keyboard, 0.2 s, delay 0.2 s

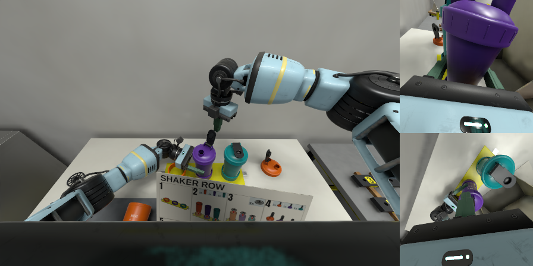R 68 358 385, 0 100 -1, 75 -1 -67, 0. L 22 527 326, 93 10 -35, -35 0 -94, 76. Base. Camera 615, 0 71 71, 100 0 0

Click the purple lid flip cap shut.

R> a20 f3 s24 L> x21
